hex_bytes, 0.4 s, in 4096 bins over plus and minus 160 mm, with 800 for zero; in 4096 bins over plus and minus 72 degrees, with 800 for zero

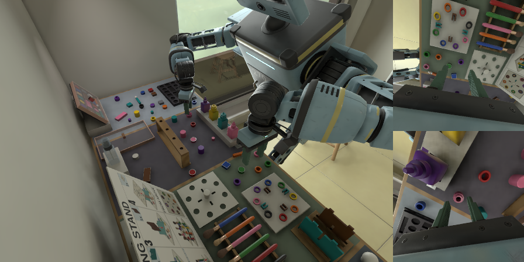R -60 620 824, 1 100 0, -24 0 -97, 39. L 156 494 408, 0 100 0, -85 0 -52, 48. Base. Camera 666, -2 68 73, 100 3 0

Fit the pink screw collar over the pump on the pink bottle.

80080683A800800800A45800800800800800800900800800800
